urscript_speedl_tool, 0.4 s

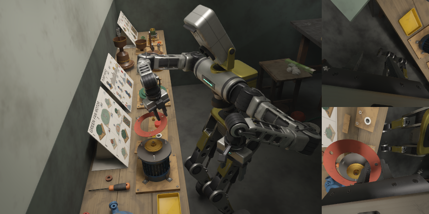R -58 768 1030, 18 98 11, 85 -21 48, 30. L 192 761 668, 0 100 0, -62 0 78, 70. Base. Camera 1064, -5 57 82, 100 8 0

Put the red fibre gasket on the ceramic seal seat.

speedl(in_tool([-0.117, -0.059, 0.034, -0.03, 0.02, -0.09]), a=5) # right
rq_move(255) # right
speedl(in_tool([0.000, 0.000, 0.000, 0.00, 0.00, 0.00]), a=5) # left
rq_move(93) # left
set_base([0.000, 0.000, 0.000])
